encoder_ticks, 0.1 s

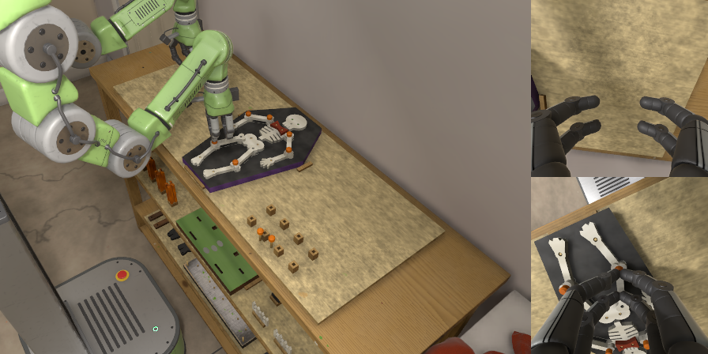R joints -16 -3 30 87 115 152 61, 462 -95 71, 1 -2 -100, 34 94 -2, 0, tips 19 -5 146, 18 8 146, -18 6 147, -18 -6 147. L joints -3 4 43 64 123 145 43, 539 177 102, 1 0 -100, -14 99 0, 50, tips 18 33 132, 18 -33 132, -18 -33 132, -18 33 132. Torso joints 793. Base. Camera -20 -911 893, 42 55 -72, 80 -60 2
1867,2018,2392,3035,3357,3776,2747,0,19,-5,146,18,8,146,-18,6,147,-18,-6,147,2019,2097,2539,2779,3442,3696,2535,50,18,33,132,18,-33,132,-18,-33,132,-18,33,132,793,0,0,2048

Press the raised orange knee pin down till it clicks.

1866,2019,2387,3035,3359,3771,2751,0,19,-1,145,18,-1,143,-18,-4,143,-18,4,143,2019,2100,2538,2776,3441,3696,2535,50,18,32,132,18,-33,132,-18,-33,131,-18,33,132,792,0,0,2048
